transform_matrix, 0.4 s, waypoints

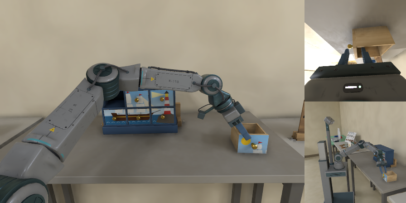R 599 -443 79, 13 -57 -81, 98 22 0, 38. Base. Camera -103 -377 416, 88 36 -30, 36 -93 -5
matrix: -0.179 0.975 0.131 0.599 0.794 0.221 -0.567 -0.443 -0.582 0.002 -0.813 0.079; gripper: 0.038
base: 0.000 0.000 0.000

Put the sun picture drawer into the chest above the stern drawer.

matrix: -0.179 0.975 0.132 0.603 0.793 0.222 -0.567 -0.456 -0.582 0.003 -0.813 0.061; gripper: 0.000
